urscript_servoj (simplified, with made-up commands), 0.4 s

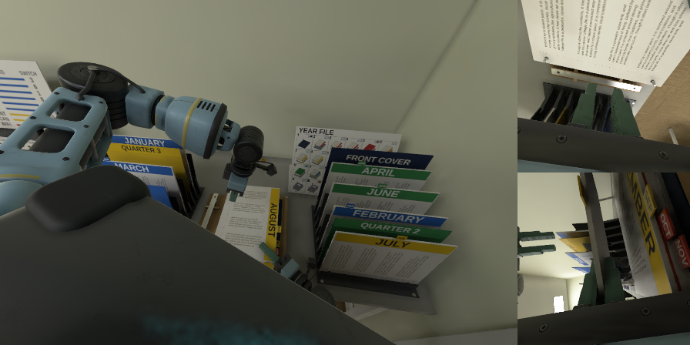R joints 10 2 -40 84 100 -33 -13, 325 152 88, 30 95 -2, 1 -3 -100, 5. L joints 113 48 -120 115 88 -83 -3, 381 293 212, -11 25 -96, -92 -38 1, 21. Torso joints 503. Base. Head 30 45. Camera 103 41 680, 61 35 -71, 50 -87 0
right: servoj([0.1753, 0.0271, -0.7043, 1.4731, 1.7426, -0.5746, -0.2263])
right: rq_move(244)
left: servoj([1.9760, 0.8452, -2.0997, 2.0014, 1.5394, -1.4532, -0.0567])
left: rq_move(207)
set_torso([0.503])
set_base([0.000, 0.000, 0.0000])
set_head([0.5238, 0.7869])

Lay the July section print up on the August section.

right: servoj([0.1801, 0.0236, -0.7103, 1.4419, 1.6573, -0.5584, -0.2361])
right: rq_move(255)
left: servoj([1.9478, 0.6981, -1.9683, 1.9606, 1.6688, -1.4067, 0.0379])
